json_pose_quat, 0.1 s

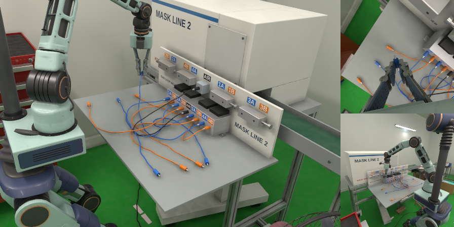R 490 241 163, 5 8 -100, 81 -58 0, 12. Base. Camera -151 -991 696, 48 73 -48, 85 -53 5
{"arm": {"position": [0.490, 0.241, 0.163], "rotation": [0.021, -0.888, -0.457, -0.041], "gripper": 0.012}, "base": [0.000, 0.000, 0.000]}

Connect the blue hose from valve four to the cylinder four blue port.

{"arm": {"position": [0.504, 0.220, 0.175], "rotation": [0.018, -0.921, -0.388, -0.043], "gripper": 0.000}}
